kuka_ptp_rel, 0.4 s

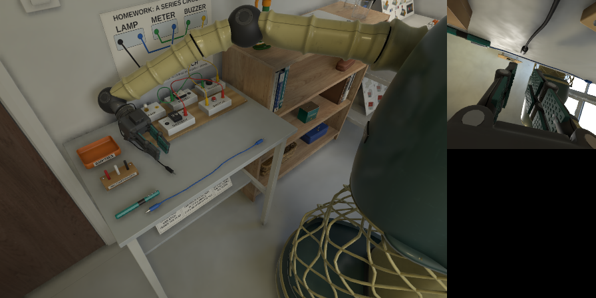R joints 94 -1 49 49 -1 -107 51, 743 135 67, -89 29 -36, -30 -95 -1, 26. Torso joints 522. Base. Camera 344 580 647, 27 -64 -72, -92 -38 0

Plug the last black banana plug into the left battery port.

PTP_REL {A1 -0.88, A2 -0.18, A3 -0.82, A4 3.12, A5 -0.08, A6 4.46, A7 -0.39}
GRIP(22.9)
